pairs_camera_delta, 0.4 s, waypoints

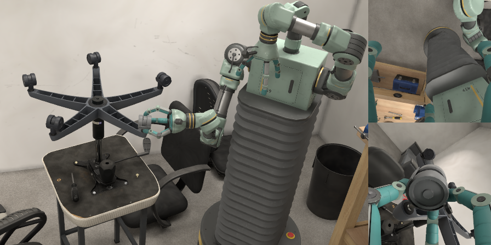R -143 -4 1825, -99 1 -10, -6 -88 47, 37, tips 0 -38 147, 16 20 143, -11 12 141. L 268 -152 1698, -8 82 56, -88 -32 34, 142, tips 0 82 147, 71 -41 147, -71 -41 147. Camera 2167, 8 -82 -56

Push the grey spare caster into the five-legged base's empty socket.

R: position x=+0 y=+3 z=+2 grip=-14 thumb thumb_x=+0 thumb_y=+20 thumb_z=-6 index index_x=-5 index_y=-15 index_z=-4 middle middle_x=+0 middle_y=-6 middle_z=-1 | L: position x=+0 y=+0 z=+0 rotation rx=+0.0 ry=+0.0 rz=+0.1
